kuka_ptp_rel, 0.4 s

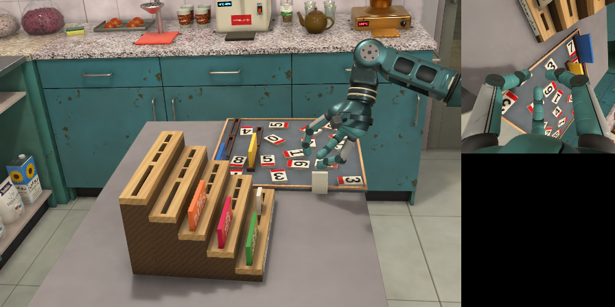R joints 5 -14 121 34 -103 40, 383 55 100, 57 9 -81, 59 -74 33, 30, tips 0 -23 153, 20 11 152, -20 12 152. Torso joints 833. Base. Camera 179 1066 644, 34 -82 -46, -93 -35 -6

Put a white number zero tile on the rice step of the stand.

PTP_REL {A1 1.93, A2 6.36, A3 -6.72, A4 7.89, A5 -0.88, A6 31.51}
GRIP(29.6)
